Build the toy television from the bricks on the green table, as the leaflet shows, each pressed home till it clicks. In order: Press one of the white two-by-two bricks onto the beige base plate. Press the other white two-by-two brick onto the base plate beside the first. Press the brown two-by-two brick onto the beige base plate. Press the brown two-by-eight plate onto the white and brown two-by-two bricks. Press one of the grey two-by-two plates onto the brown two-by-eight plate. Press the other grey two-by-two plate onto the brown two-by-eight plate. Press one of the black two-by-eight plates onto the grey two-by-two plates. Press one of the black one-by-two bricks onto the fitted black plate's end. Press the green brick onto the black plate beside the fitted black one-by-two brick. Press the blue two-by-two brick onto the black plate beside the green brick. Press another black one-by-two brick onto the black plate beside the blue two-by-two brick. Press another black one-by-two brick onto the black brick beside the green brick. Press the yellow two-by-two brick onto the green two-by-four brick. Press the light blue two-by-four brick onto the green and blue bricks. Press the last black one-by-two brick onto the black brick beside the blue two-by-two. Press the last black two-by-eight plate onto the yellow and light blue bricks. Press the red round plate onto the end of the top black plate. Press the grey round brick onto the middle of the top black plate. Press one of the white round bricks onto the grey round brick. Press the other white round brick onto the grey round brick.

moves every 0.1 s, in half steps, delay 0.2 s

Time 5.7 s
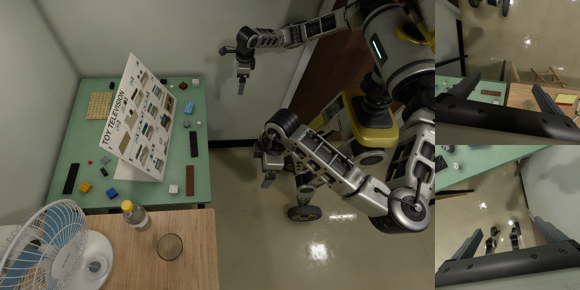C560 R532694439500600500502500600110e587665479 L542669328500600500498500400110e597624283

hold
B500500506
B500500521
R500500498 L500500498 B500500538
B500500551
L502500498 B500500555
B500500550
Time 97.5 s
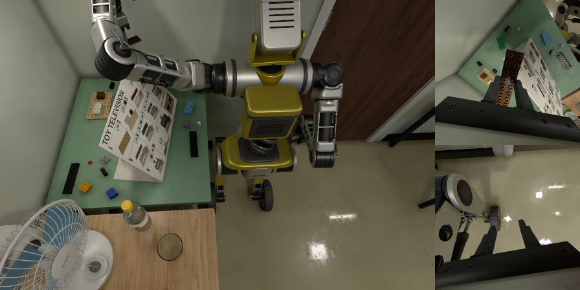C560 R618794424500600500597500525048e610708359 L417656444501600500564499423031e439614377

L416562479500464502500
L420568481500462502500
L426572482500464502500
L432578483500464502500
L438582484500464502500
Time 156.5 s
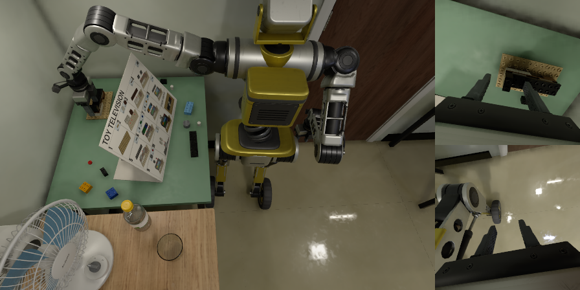C560 R620775418500600500599500516048e606689354 L375718420500600500492500600072e424612408

L500476500
L502460506500494500500
L507450516500486500500
L518456537500476500500
L533474563500466500500
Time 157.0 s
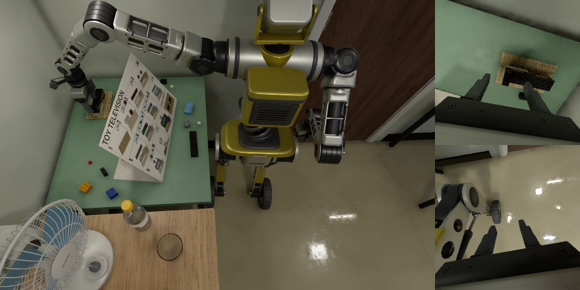C560 R620775418500600500599500516048e606689354 L375712421500600500489500599072e426609408

L545490580500460500500
L554498584500456498500
L563502581500456500500
L569506575500456500500
L575508569500456500500
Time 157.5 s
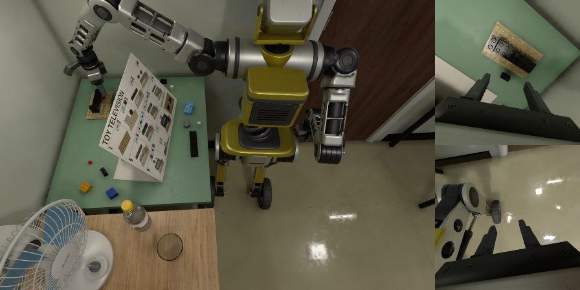C560 R620775418500600500599500516048e606689354 L386707440500600500455500589072e430600418

L579506565500456500500
L584506560500456500500
L586508552502456500500
L584514544502458500500
L577520533500462498500
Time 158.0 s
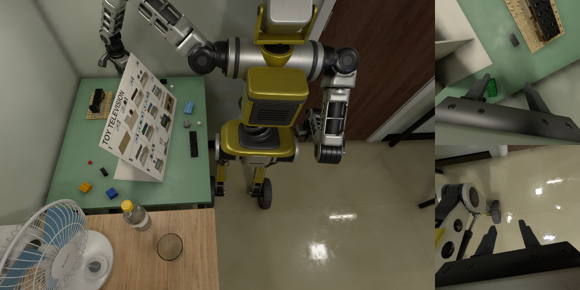C560 R620775418500600500599500516048e606689354 L408709458500600500423500564072e440594435

L559526523500470498500
L538534512500476500500
L518534505500484500500
L506526502
L500514500
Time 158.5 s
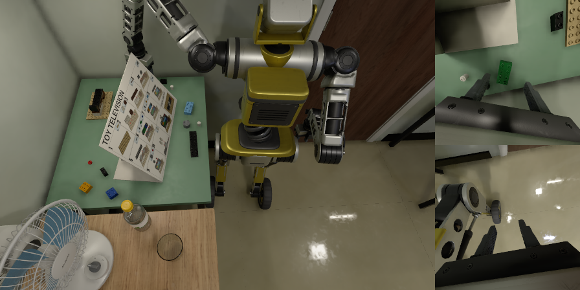C560 R620775418500600500599500516048e606689354 L424716464500600499408500538072e447594448

L500506500
hold
hold
hold
L496512504
L492526508
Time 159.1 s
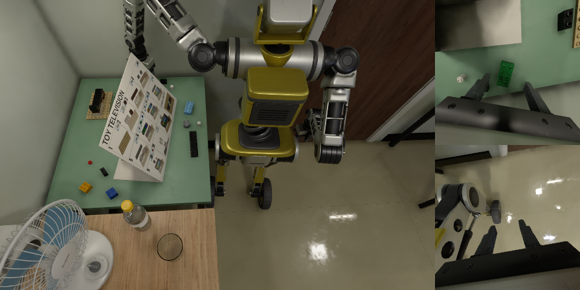C560 R620775418500600500599500516048e606689354 L424719465500600500407500537072e446597450

L494538504500502500500
L498540502
L500532500
L500522500
L500512500
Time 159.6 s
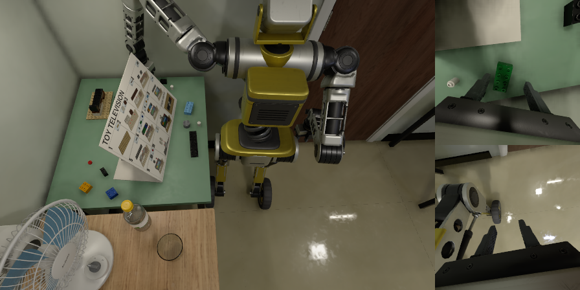C560 R620775418500600500599500516048e606689354 L423726466500600500407500538072e443603452

hold
hold
hold
L500498500500500500460
L500500500500500500460
L500500500500500500460
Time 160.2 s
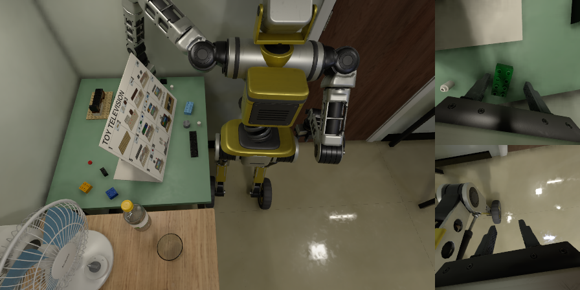C560 R620775418500600500599500516048e606689354 L423729466500600500408500538072e442606453

L500500500500500500464
hold
hold
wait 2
L500482500
L498464498
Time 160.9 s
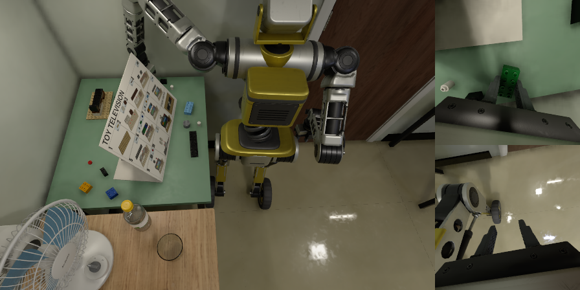C560 R620775418500600500599500516048e606689354 L423729466500600500408500538031e442606453

L490448492500494500500
L477442483500488498500
L451444468500484498500
L430454451500480500500
L420462441500478500500
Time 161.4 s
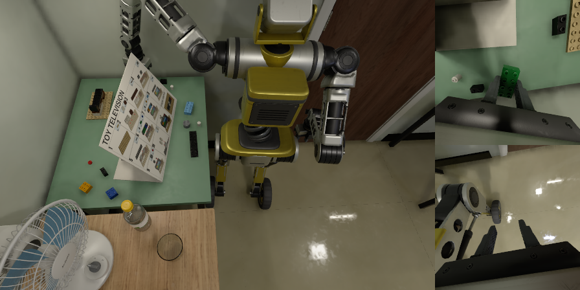C560 R620775418500600500599500516048e606689354 L417716462500600500405500531031e444596446

L417468438498478500500
L412470440498478502500
L412470440498478502500
L413470438500478500500
L415472438500480500500
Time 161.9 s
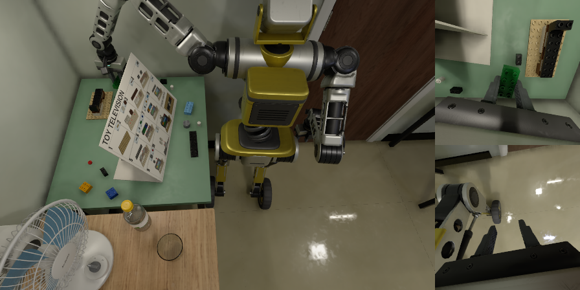C560 R620775418500600500599500516048e606689354 L397707447500600500401500512031e439594436

L418484442500480502500
L426498449498482502500
L451522466498486500500
L477542483500490500500
L492540496
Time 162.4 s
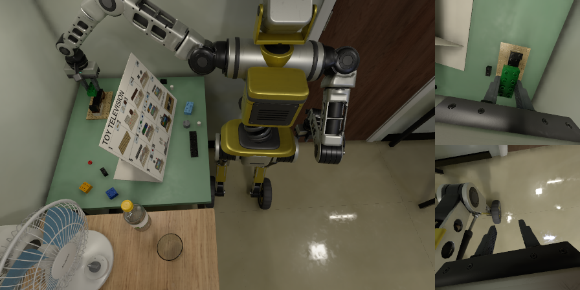C560 R620775418500600500599500516048e606689354 L375703431500600499400500494031e432601428

L498528500
L502514502
hold
hold
hold
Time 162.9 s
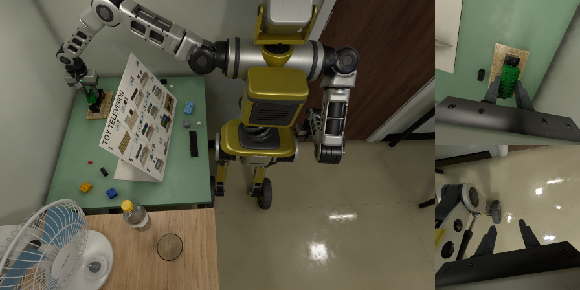C560 R620775418500600500599500516048e606689354 L374711430500600500400500491031e428608426

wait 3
L500512500
L500522498
L500524498
L500518498
L500514498
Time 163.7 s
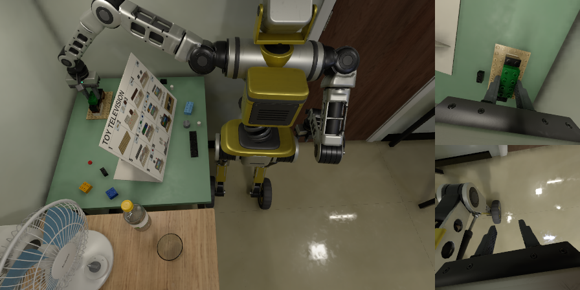C560 R620775418500600500599500516048e606689354 L374714430501600500400501491031e427610426

L500510500
L500508500
L500508500
L500512500
L500522500
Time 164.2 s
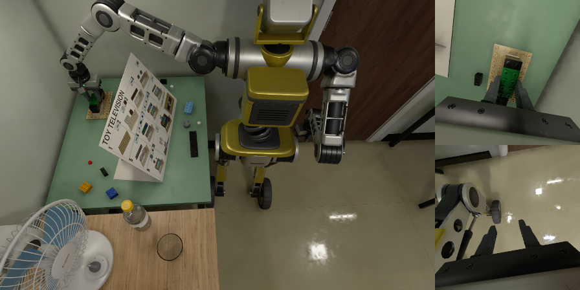C560 R620775418500600500599500516048e606689354 L374717430500600500400500491031e426612426

L500528500
L500532500500500498500
hold
hold
L500518500
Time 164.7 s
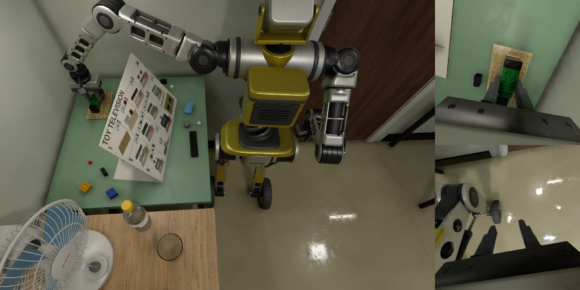C560 R621775418500600500599501516048e606689354 L374718430500600499400500491031e425614426

L500508500
L500506500500500500500
hold
hold
L500500500
hold
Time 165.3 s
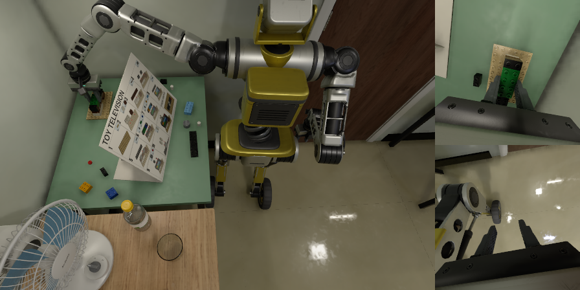C560 R620775418500600500599500516048e606689354 L374718430500600499400500491031e426613426

hold
hold
L500500500500500500526
hold
hold
hold
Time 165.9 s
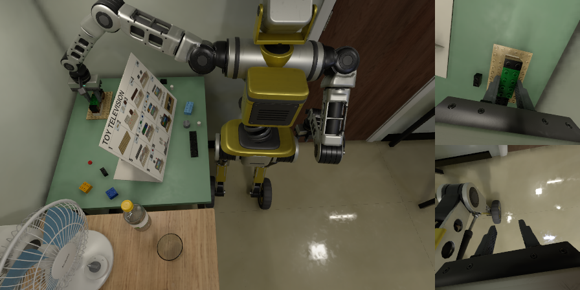C560 R620774418500600500599500516048e606689354 L374718430500600499400500491048e426613426

hold
R498510500 L500490500
R496524498 L500474500
R496538498 L502460500500510500500
R494548498 L504450500500524500500
R492552498 L506440500500540500500
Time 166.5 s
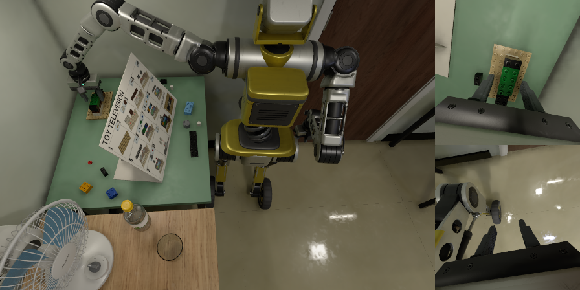C560 R620777417500600500599500516048e606689355 L374715430500600499400500491057e426611426

R492550496 L508432502500552500500
R494542496 L512430505500556500500
R496532498 L516430505500558500500
R498518500 L520432505500558498500
L520432505500558498500
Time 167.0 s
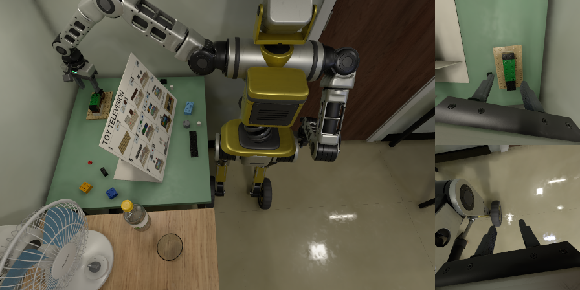C560 R618790417500600500599500516048e606693359 L376699430499600499404500530057e432599424

L522432505500558500500
L526432505500558500500
L528434507500558500500
L528436509500558500500
L530436509500560500500
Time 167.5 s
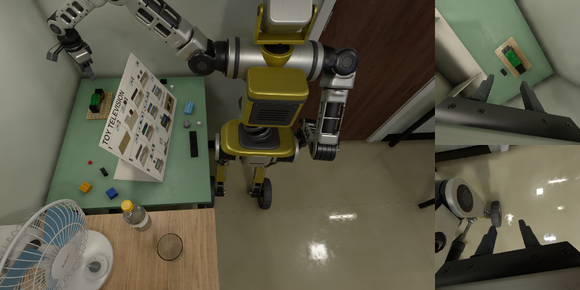C560 R618792417500600500599500516048e605694360 L382680432499600500435500576057e441586417

L532436509500560498500
L536438510500558498500e519488425
L538440510500558500500e505508390
L536438508502558500500e498522396
L536440510500558500500e499526420
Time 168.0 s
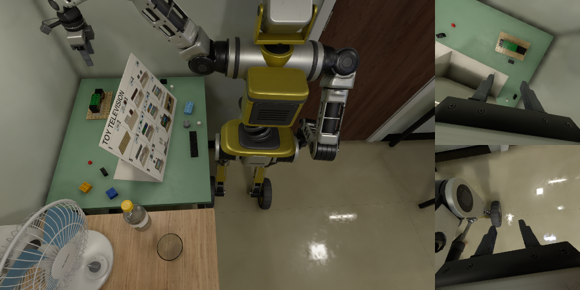C560 R618792417500600500599500516048e605694360 L391662435500600500485500599057e450578405

R500500500 L540442512500558500500e499524440
L544444512500558500500e492530448
L546446512500558500500e482540451
L546448512500558500500e474548461
L547450514500558498500e467550473
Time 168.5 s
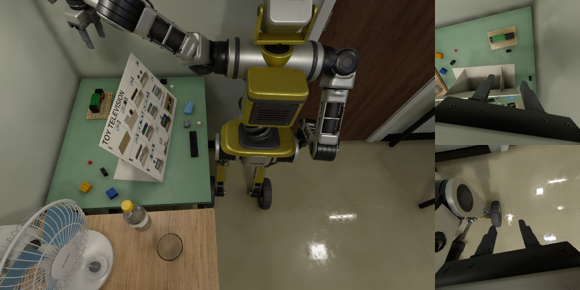C560 R618792417500600500599500516048e605694360 L403644438499600501545500589057e449587380

L551452514500558498500e475536487
L553454514500558500500e490514498
L555456514500558500500
L557458514498558500500
L559462517498558500500
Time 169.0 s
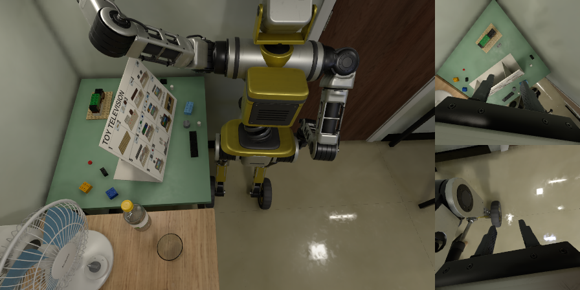C560 R618792417500600500599500516048e605694360 L415632441499600501583500556057e444594376

L561466517500558498500
L561468517500558498500
L563472517500558498500
L565474517500556500500
L565478517500558500500
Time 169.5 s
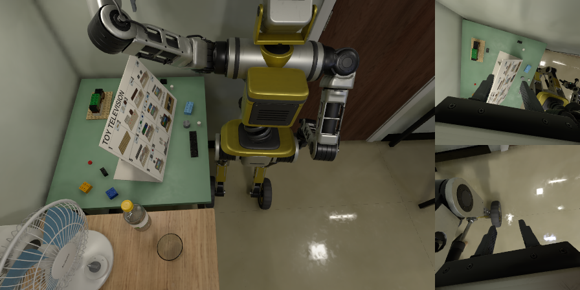C560 R618792417500600500599500516048e605694360 L431621445499600501600501504057e443594379

L567484519500558500500e503484520
L569490519500558498500e505482520
L571492517500558498500
L569498519500558500500
L567504519500558500500
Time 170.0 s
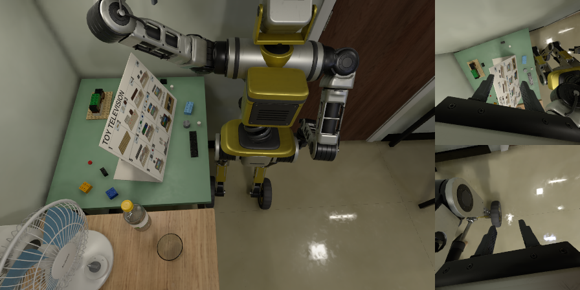C560 R618792416500600500599500516048e605694360 L450616450500600501587501450057e442591385

L569508519500558498500
L569514517500558498500
L567520519500558500500
L563526517500558500500
L561532517500558498500
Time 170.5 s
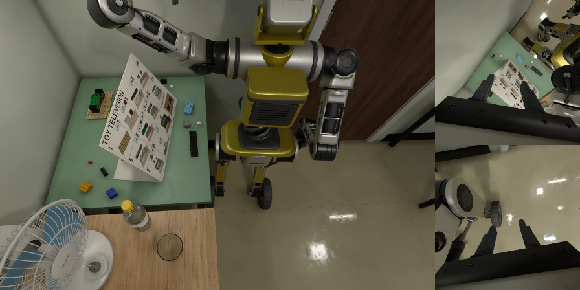C560 R618792417500600500599500516048e605694360 L471618456500600501542501409057e441587396

L559534515500556498500
L540524510500536500500
L514510505500514500500
hold
hold
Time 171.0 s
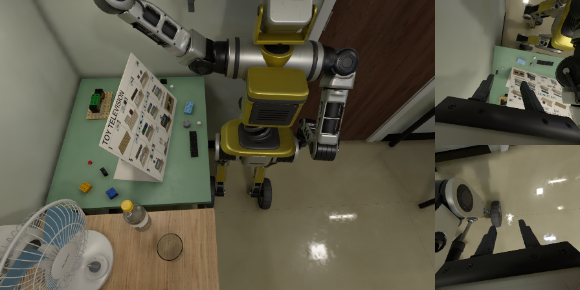C560 R618792417500600500599500516048e605694360 L484625460500600501500501400057e441586403

hold
hold
L522520505500524500500
L546540512500548500500
L551552514500558500500
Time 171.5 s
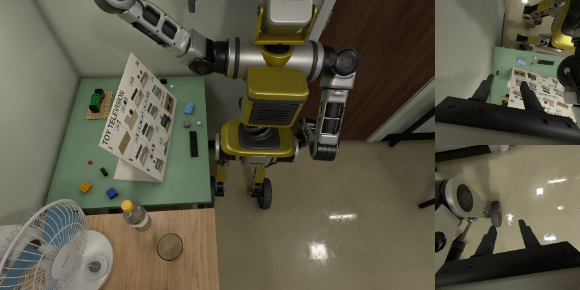C560 R618792417500600500599500516048e605694360 L485625460500600501496501400057e441586404

L546554512500560500500
L542556510500560500500
L540558512500558500500
L534558509500554500500
L528554507500550498500
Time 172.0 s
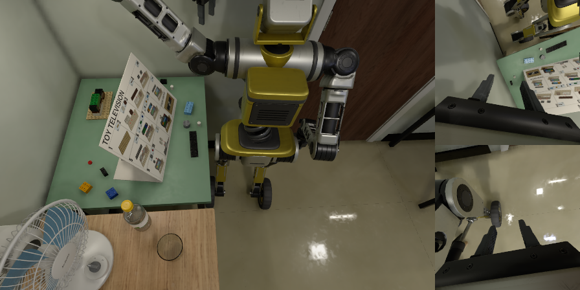C560 R618792417500600500599500516048e605694360 L497640463500600500444500417057e442584415

L520544505500540498500
L514530505500528500500
L508514502500514500500
hold
hold
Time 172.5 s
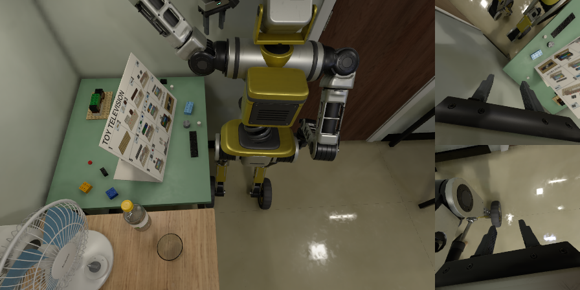C560 R618792417500600500599500516048e605694360 L504652465500600500418500443057e444585426

L500500500
B499500505
B498500513
B497500522
L498500498 B496500531
B494500540
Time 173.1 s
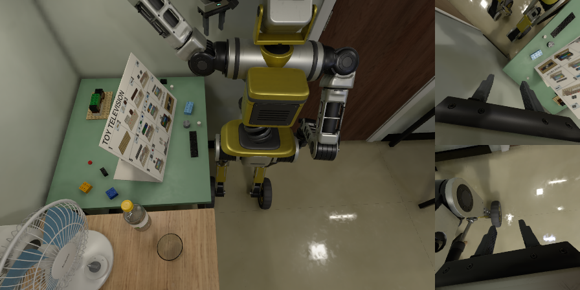C560 R618792418500600500598500519048e607694361 L502652463500600500419500441057e443585421

B493500549
B492500556
B491499562
R500500502 B490499567
B489499572
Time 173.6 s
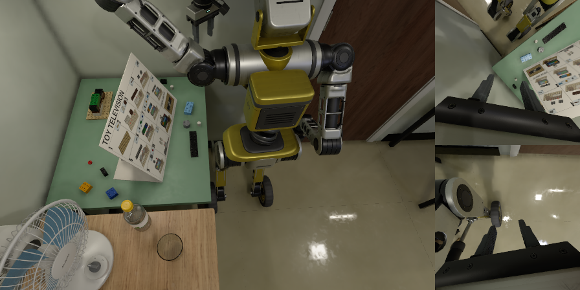C560 R614792425500600500594500534048e611694367 L492652452500600500429500430057e440585403

L498500499 B489499576
B489499578
B488499580
B488500580
B488500580
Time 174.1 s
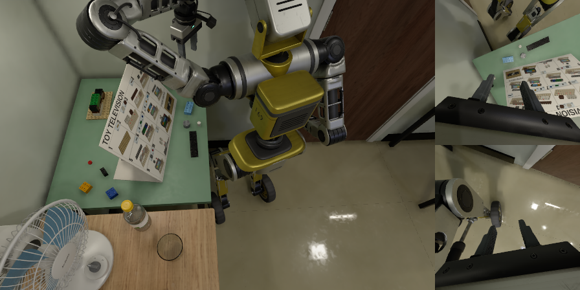C560 R603792437500600500579500561048e619694382 L479652425500600500454500411057e446585358

B489499578
B489499575
B490499571
B490499567
B491499561
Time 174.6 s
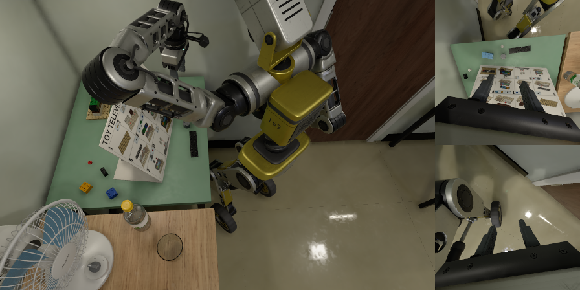C560 R591792444500600500560500580048e621694394 L475652399500600500479500402057e458585330

L501500502 B492500554
B493500547
B494500539
R502500499 B496500530
B497500521
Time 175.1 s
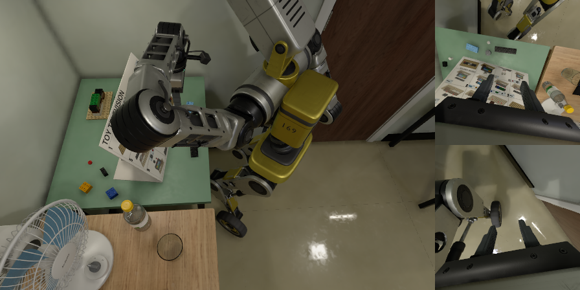C560 R579792447500600500539500592048e620694407 L477652376500600500503500400057e479585304

B498500512
L501500502 B500500503
B502500492
B504500481
B506500470
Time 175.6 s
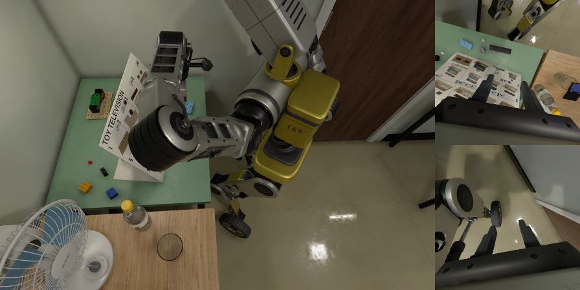C560 R577792447500600500534500594048e619694408 L478652371500600500508500400057e482585300

R502500499 L498500501 B509500461
B511499451
B513499443
L501500502 B514499436
B515499430
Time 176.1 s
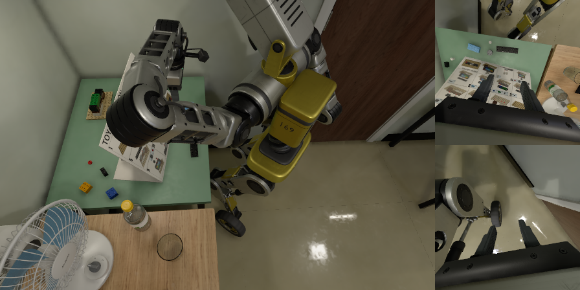C560 R582792447500600500546500589048e620694403 L474652384500600500496500400057e470585313

B516499426
B517499423
B517499422
B517499422
B517499424
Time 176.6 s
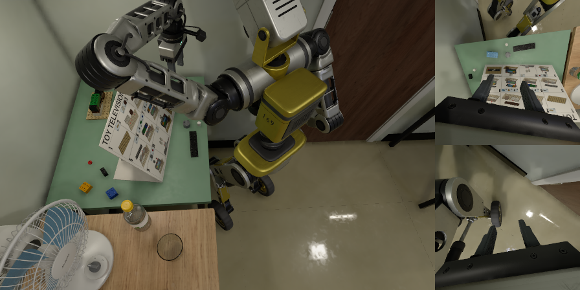C560 R593792444500600500568500573048e617694392 L473652412500600500470500405057e449585345

B516499428
B515499433
B513499439
B511499446
B510499455
